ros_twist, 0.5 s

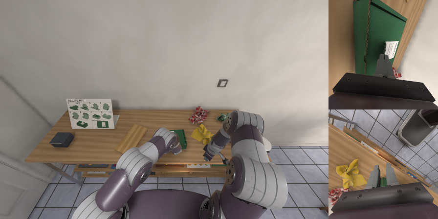R 379 -287 1031, 6 0 -100, -71 70 -5, 20. L 555 -58 959, 70 7 -71, 70 6 71, 0. Base. Camera 26 -2 1814, 72 0 -69, 0 -100 0

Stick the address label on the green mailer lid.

right_twist: {linear: {x: 0.000, y: 0.000, z: 0.000}, angular: {x: 0.00, y: 0.00, z: 0.00}}
right_gripper: {position: 0.020}
left_twist: {linear: {x: 0.000, y: 0.000, z: 0.000}, angular: {x: 0.00, y: 0.00, z: 0.00}}
left_gripper: {position: 0.020}
cmd_vel: {linear: {x: 0.000, y: 0.000}, angular: {z: 0.000}}
